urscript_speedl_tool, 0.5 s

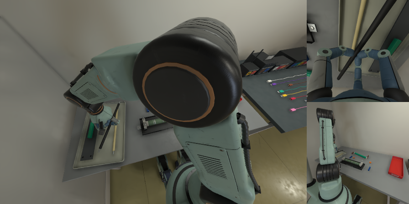R -233 518 210, 0 100 -1, -99 1 17, 6, tips 0 -18 132, 5 4 133, -6 4 132. Base. Head -14 56. Camera 591, 0 83 56, 100 0 0

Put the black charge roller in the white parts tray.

speedl(in_tool([0.029, 0.095, 0.113, 0.00, -0.01, -0.51]), a=5)
rq_move(255)
set_thumb([0.000, 0.000, 0.000])
set_index([0.000, 0.000, 0.000])
set_middle([0.000, 0.000, 0.000])
set_base([0.000, 0.000, 0.000])
set_head([0.00, 0.00])
